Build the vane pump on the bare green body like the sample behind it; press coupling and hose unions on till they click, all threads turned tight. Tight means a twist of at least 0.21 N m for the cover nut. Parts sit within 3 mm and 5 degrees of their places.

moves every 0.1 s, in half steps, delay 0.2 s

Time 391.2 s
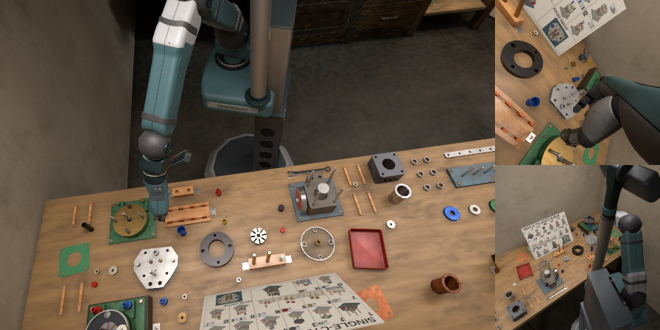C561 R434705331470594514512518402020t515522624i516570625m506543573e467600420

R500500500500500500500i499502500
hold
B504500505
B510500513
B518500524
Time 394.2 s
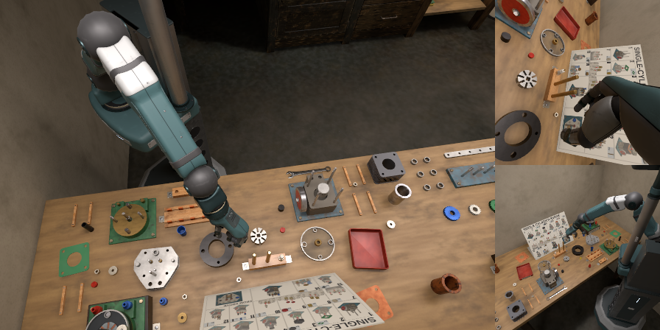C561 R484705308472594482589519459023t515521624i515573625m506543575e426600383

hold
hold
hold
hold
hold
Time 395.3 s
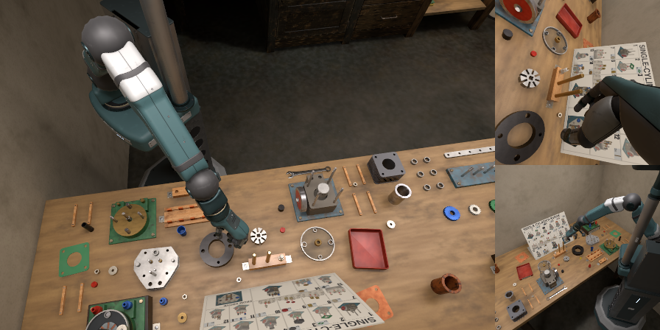C561 R484712309472594483589519458023t515521624i515573625m506543575e428603381

R491604496503508499500
R493586497
R496566498
R499552502498502499500
R499542502
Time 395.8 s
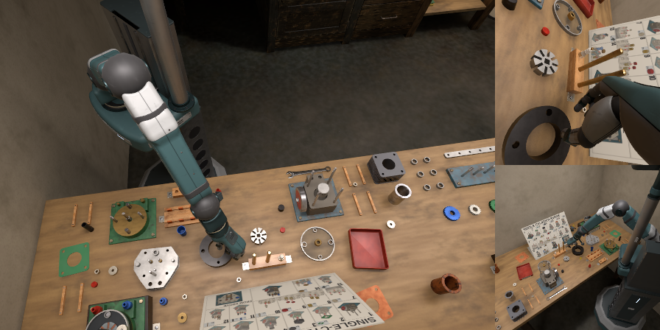C561 R481741307472595488586520453023t515521624i515573625m506543575e435619370

R500524500500500500500
hold
hold
hold
Rt500505500i500496500
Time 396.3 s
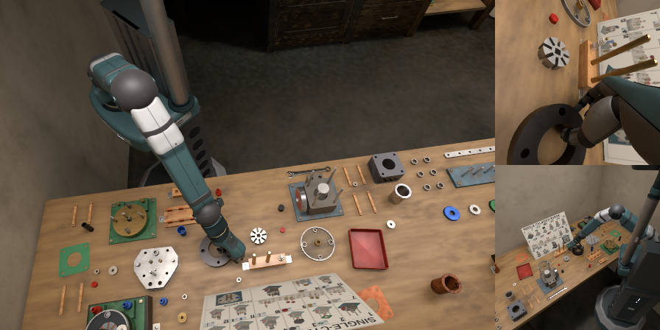C561 R481748307472595488586519452023t515521624i515573625m506543575e436623368

hold
Ri500496500
Rt500504500i500496500
Ri500496500
Rt500503500i500496500
Rt499500500i500499500
Rt501511497i502489497m500500498
Rt502522493i503479493m500500497
Rt503529489i504472489m500500497
R498500499501504498500m500500497
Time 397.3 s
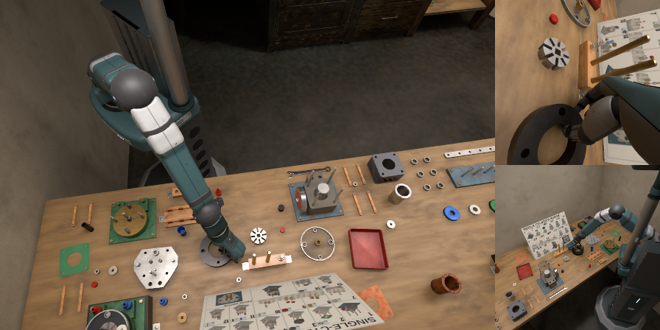C561 R481748307472595488586519452012t515528624i516566625m506543573e436623368

R497500497503510497500t504531488i506471488m500500497
R496500494506516496500t504531487i505470487m500500497
R493500490509518495500m500500497
R493500490509518495500t505532487m500500497
R492502492509518495500
R492502492507518494500i501470487m500500497
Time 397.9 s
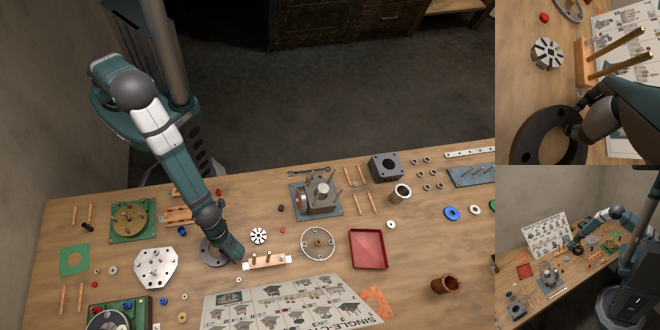C561 R481748307474596494581518445011t515529624i518565625m506543568e436623367

R492502492507518494500
R492502492507518494500
R491500491507518494500t508532487i505471488m500501498
R491500491507518494500
R491502491507518494500
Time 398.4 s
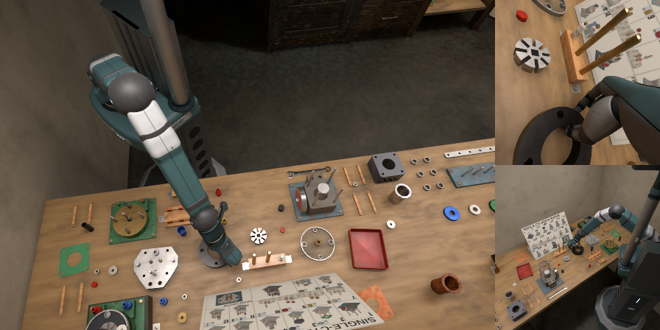C561 R480748305479598504572518433010t512529624i515565625m506543564e435624366

R491502491507520494500
R488504493507520494500
R490504493505518493500
R490506493504516495500
R491506496504514495500
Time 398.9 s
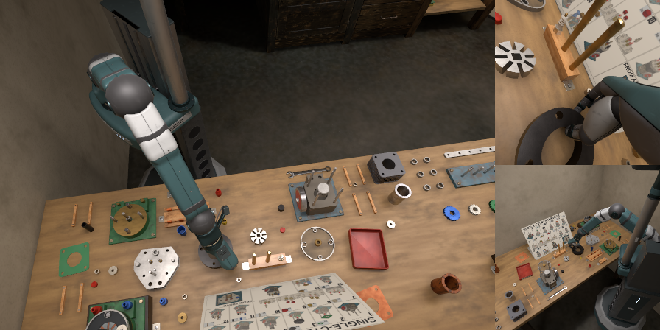C561 R479748304485598512561519423011t512529624i515565625m506544563e433624365

Rt511532487m500501500
hold
hold
hold
R500500500500500500500
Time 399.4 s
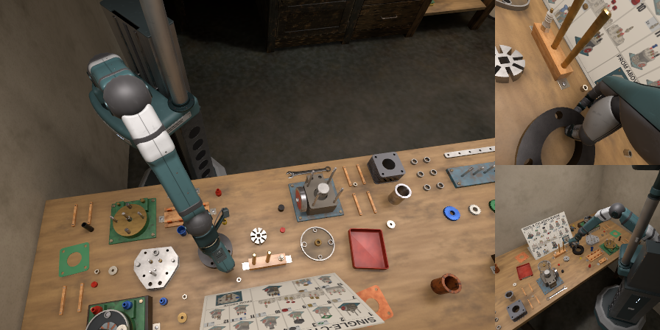C561 R478748303490598515554518418011t512529624i515565625m506545563e433624364

hold
hold
hold
R500500500
hold
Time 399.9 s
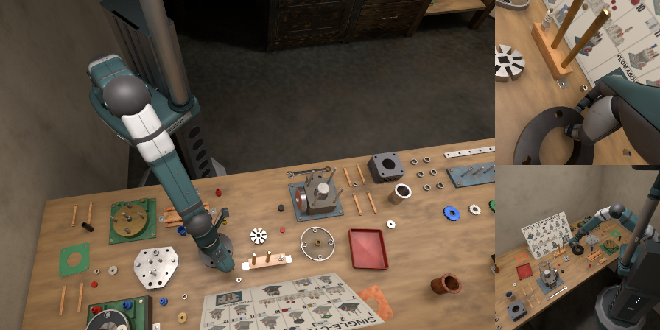C561 R478748303490598515554518418011t513529624i515565625m506545563e433624365

hold
hold
R500500500500500500500
hold
hold
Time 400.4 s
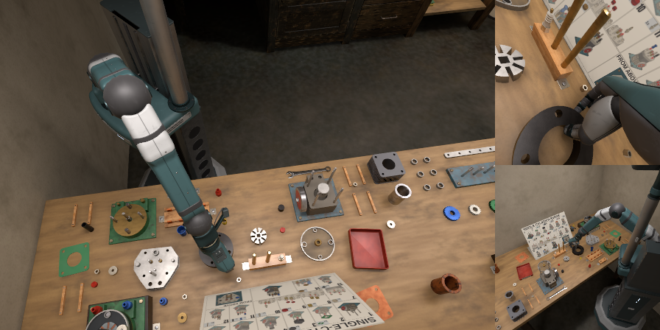C561 R478748303490598515555518418011t514529624i515565625m506545563e433624365

hold
Rt507526490i504477491
Rt503510498i502491498
Rt500499500i500501500
Rt500497500i500503500
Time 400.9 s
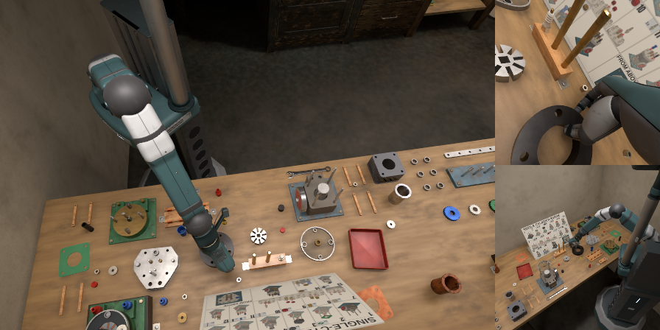C561 R478748303490598515555518418012t515529624i515565625m506545563e433624365

Rt500496500i500505500
Rt500493500i500506500m500499504
Rm500498507
Rt500497500i500501500m500498507
Rm500500506
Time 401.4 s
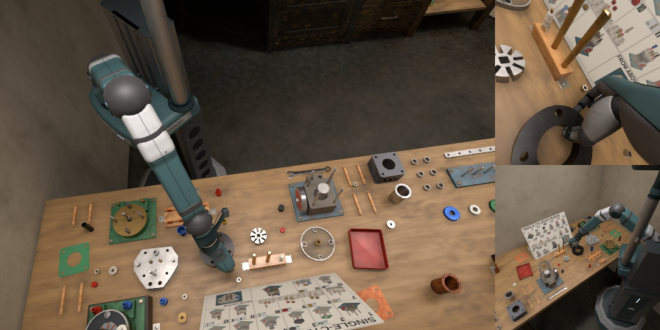C561 R478748303490598515555518418019t515524624i515571625m506545564e433624365

R495502498500502500500t501501500m500500505
R488504493502502501500t501506500i500497500
R490504493502502501500t501505500
R495502498t500504500i500497500
Rt500504500i500497500
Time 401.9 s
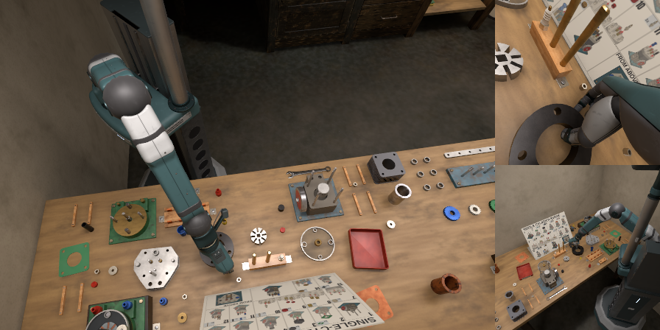C561 R477748302490598516554519418020t515522624i515571625m506543573e432624364

hold
Rt500504500i500497500
Rt500499500i500497500
Rt500505499
Rt502521493i503481494m500500498
Rt504536485i506468486m500500497
R500500500t505541480i507463481m500500497
R500492500i507463481m500500497
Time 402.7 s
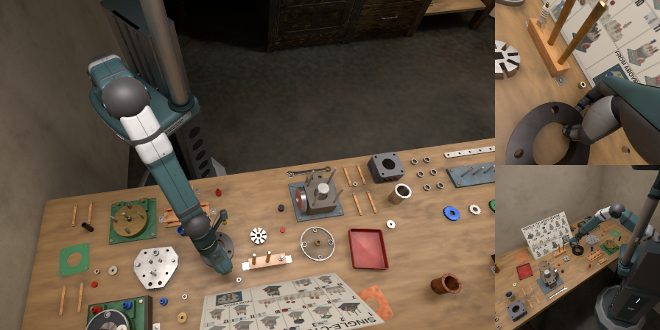C561 R476749302490598516553519417011t516529624i516566625m506543573e432624364

R500484500m500500497
R500478500m500500497
R500474500t504540480m500500497
R500480500
Rm500500497
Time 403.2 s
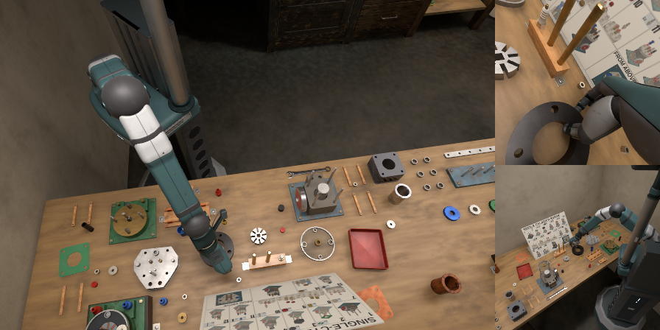C561 R476747302490598516553519417010t516529624i516565625m506543568e431623364

hold
hold
R502480501m500501498
R502466501
R502444501
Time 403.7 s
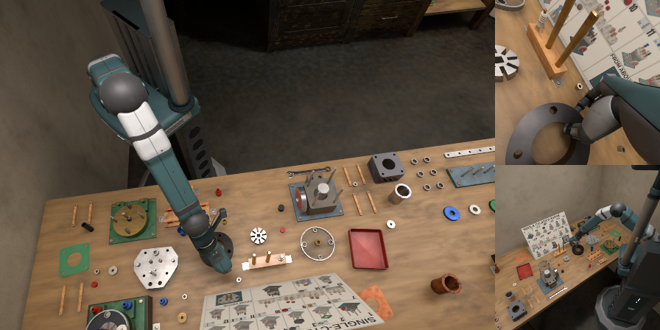C561 R476746302490598515553518417010t516529624i516565624m507543565e431622365

R498434499
R491430485498504499500
R481432468493506495500
R471436452486510492500
R463444444484512491500
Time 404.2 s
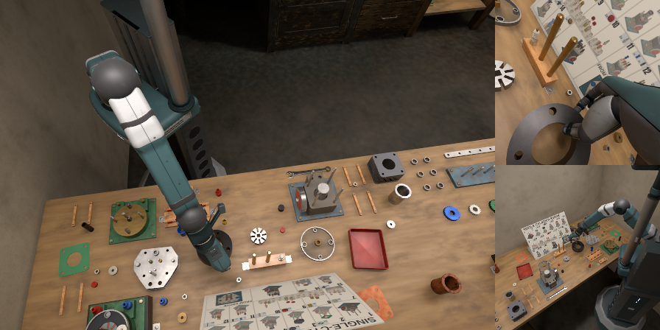C561 R475734301491599514553516417011t516529624i516565624m507544563e428615368

R460448443483512490500
R457446444482510492500
R454444447482510492500
R453442449482512492500
R451444452482512492500
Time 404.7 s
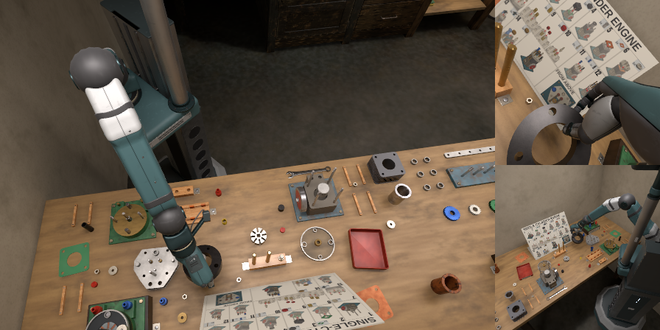C561 R467720285501600497545497411011t516529624i516565624m507544563e420609369

R451446457484510493500
R456450465487510494500
R462456472489508495500
R471466481492506499500
R480474487494504499500
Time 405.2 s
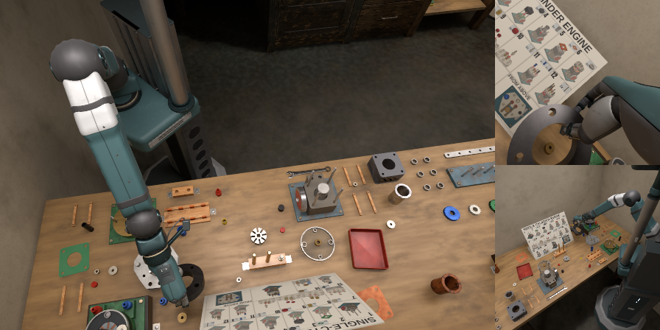C561 R454707271509597478534477409011t515528624i516565624m507544563e412604370

R489482495
hold
hold
R499492502
hold
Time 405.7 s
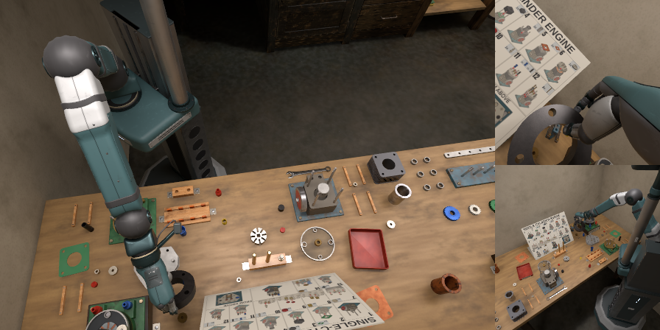C561 R451704268509596473532472410011t515528624i516565624m507544563e411604370

B495500495
R498492504504500502500 B487500485
Rt506542479i506464482m500501499 B478501473
R499490506 B469501464
B461502455
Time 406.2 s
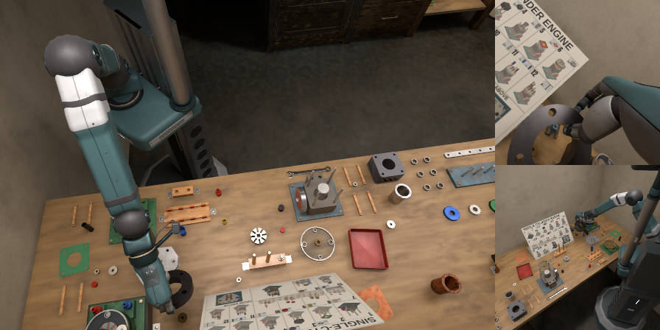C561 R447704270508596474528472408011t515528624i516565624m507545563e411604373

R500490504 B453502447
R498490504 B446503439
B441503433
R498492504 B437504426
B433505422
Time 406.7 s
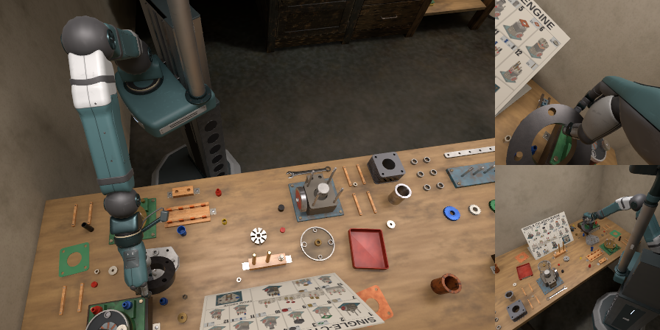C561 R430704281502596473509472404012t516528624i516564624m506545562e417604390

B432505420
B431505420
B432505421
B432505422
B435505426
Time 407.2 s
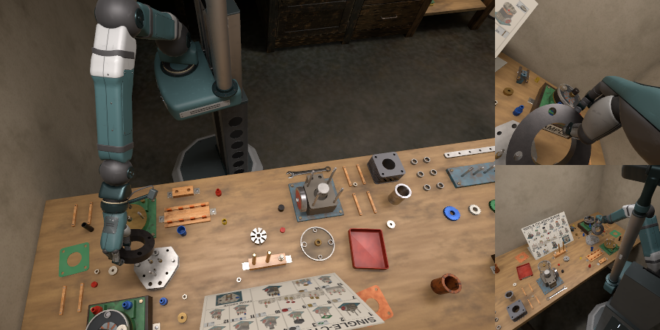C561 R413704300495596473483472405012t516528624i516564624m506545562e427604406

B440504431
B446504438
B452503445
B459503454
R502490501 B467502464
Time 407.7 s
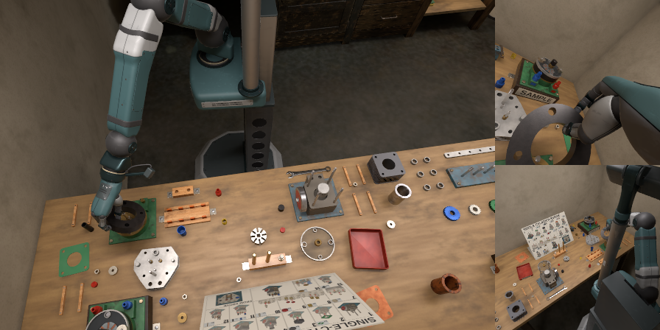C561 R400704325487596476457472414012t516528624i516564624m506545562e446604424

B476502473
R502492501 B485501484
R502494501
hold
hold
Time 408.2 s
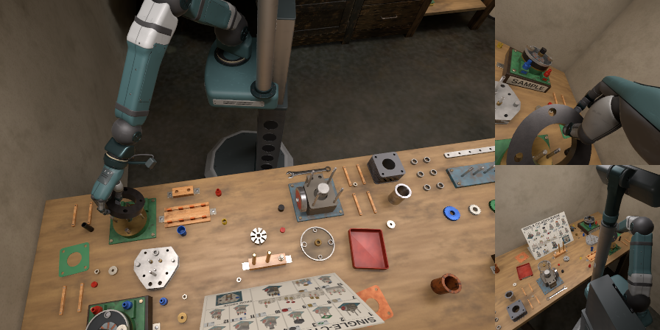C561 R400704332485596477450472418012t516528624i516564624m506545562e454604427

hold
hold
hold
hold
hold
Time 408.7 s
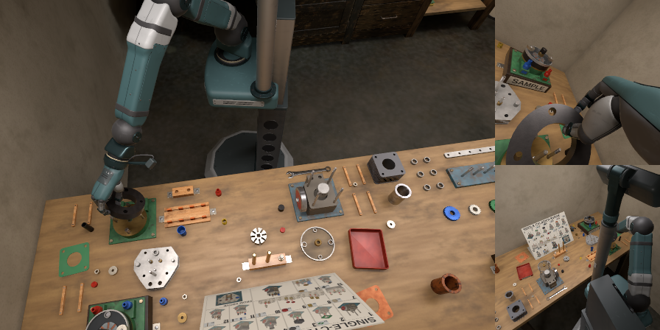C561 R399704332485596477450472418012t516528625i516564624m506545562e453604427

R503490503
hold
R501492503 B500500500
R497496501506500496500
R496500498510502493500
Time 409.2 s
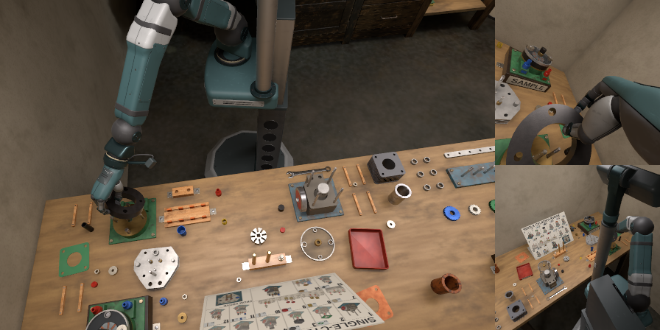C561 R399704332485596477450472418012t516528625i516564624m506545562e453604427

R493504497514502489500
R488506493516502488500
R484512491520504485500
R483518490523504482500
R481520489526504481500
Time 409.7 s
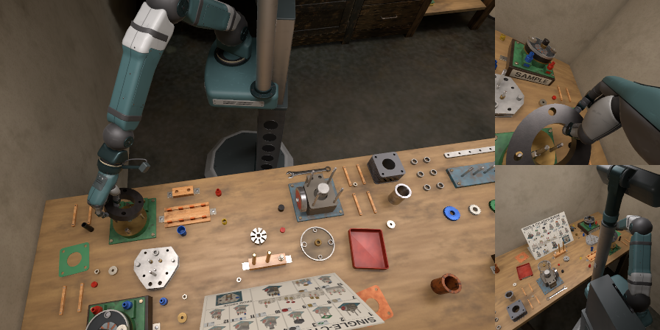C561 R396708331494599489446487417012t516528625i516564624m506545562e450608424

R481518487527504479500
R481518487527506479500
R481518489526506481500
R483514490523504484500
R486510492517504486500
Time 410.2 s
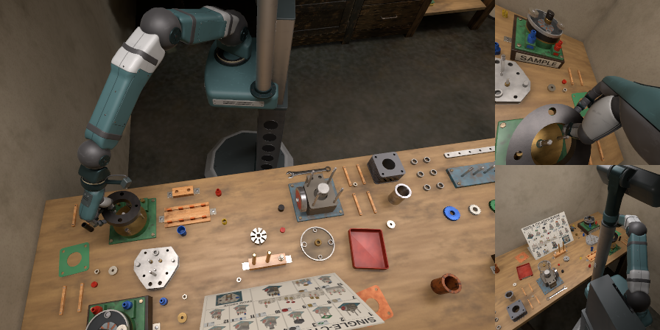C561 R391716328511599512443516420012t516528624i516565624m506545562e444624416

R492504494513502490500
R495500498510502491500
R496496498
R500492500503500497500
hold
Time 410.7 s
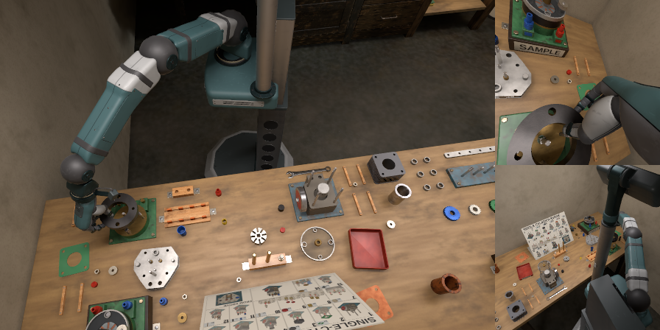C561 R389719327519596521442528423012t516528624i515565624m506545562e440635412

hold
hold
hold
R505490502
hold
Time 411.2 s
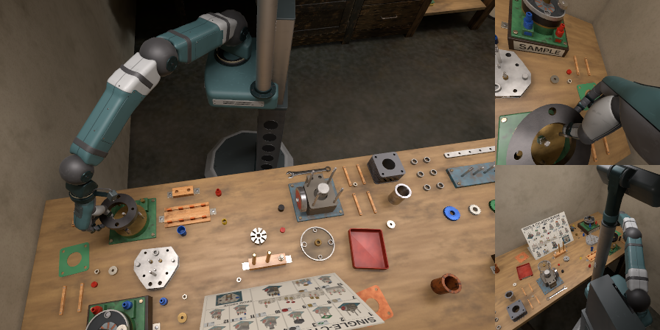C561 R388719327519596521443528423012t516528624i515565624m506545562e440636412

R505490502503500497500
hold
hold
hold
R505500504
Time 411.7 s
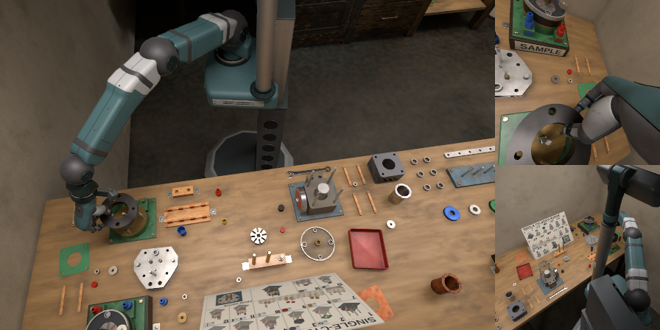C561 R389719327519596522443529423012t516528624i515565624m506545562e440636412

R507510505
R505514504
R504512502
R504504502
R504496502
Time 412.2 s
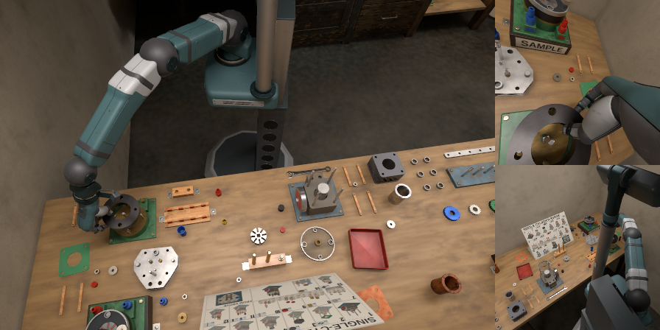C561 R389723328519596522443529423012t516528624i515565624m506545562e440637411

hold
hold
R503494503
R504498502
R502500501503498499500
